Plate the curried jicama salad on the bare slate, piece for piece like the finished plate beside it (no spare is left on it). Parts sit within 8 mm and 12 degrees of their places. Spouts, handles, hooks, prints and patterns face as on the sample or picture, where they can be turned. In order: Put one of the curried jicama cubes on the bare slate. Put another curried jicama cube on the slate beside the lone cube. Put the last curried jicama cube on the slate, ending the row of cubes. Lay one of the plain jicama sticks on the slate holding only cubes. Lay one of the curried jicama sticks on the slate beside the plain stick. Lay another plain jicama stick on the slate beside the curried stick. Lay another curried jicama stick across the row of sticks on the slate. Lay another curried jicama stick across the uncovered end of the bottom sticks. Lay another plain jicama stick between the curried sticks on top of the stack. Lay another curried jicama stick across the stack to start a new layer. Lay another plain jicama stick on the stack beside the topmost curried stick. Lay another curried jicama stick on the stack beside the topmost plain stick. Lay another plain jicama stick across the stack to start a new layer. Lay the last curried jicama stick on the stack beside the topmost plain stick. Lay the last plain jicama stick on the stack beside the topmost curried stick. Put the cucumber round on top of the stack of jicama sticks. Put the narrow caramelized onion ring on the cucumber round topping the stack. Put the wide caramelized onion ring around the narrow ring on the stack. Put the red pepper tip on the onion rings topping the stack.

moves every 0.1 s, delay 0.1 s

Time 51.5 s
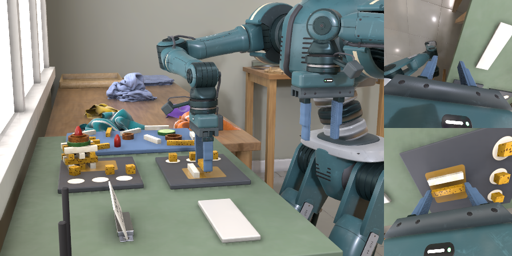C511 R505591562500600500480500598077e486527634 L562559507500600500402500479050e633509481

hold
hold
R500501500500500500515
hold
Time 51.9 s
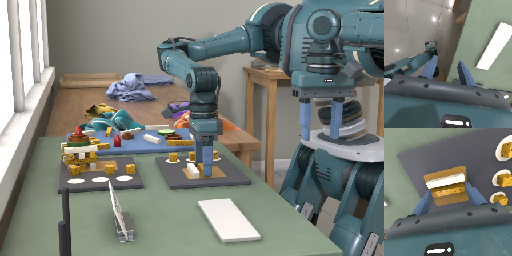C511 R505592562500600500480500598081e486528634 L562559507500600500402500479050e633509481

hold
hold
R500498500
R500489501
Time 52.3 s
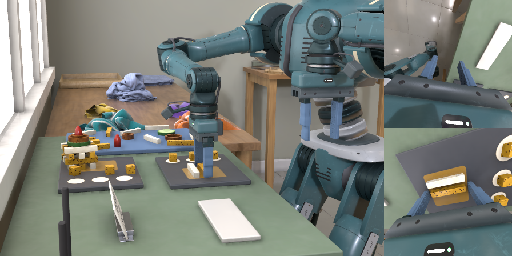C511 R505592562500600500480500598092e486528634 L562559507500600500402500479050e633509481

R500480504
R499476517
R497478533501501500500e490485530
R497486546e490489542
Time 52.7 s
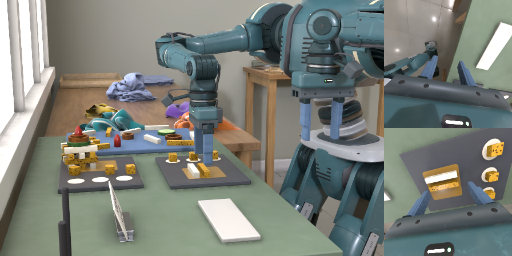C511 R505583569500600500481500598092e483523641 L562559507500600500402500479050e633509481

R496493553500501500500e492492552
R497497556
R497499556501501500500
R497500555501502500500
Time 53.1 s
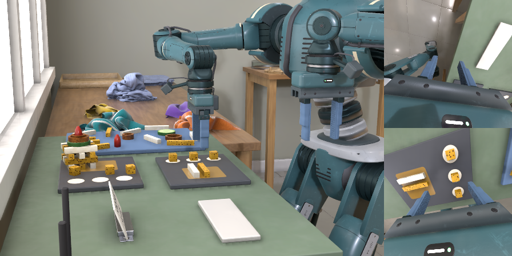C511 R504580592499600499482500598092e481520664 L562559507500600500402500479050e633509481

R496500556
R496500556
R496500555501501500500
R497500555
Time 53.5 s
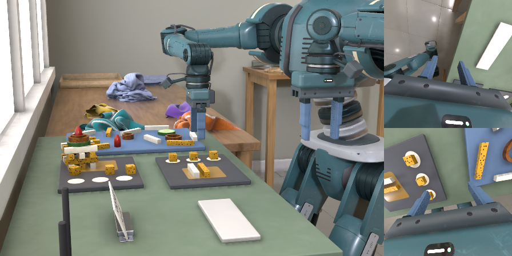C511 R502580616499600500484500599092e488519690 L562559507500600500402500479050e633509481

R497500555500501499500
R497501555500501500500
R497502554501502500500
R497504548
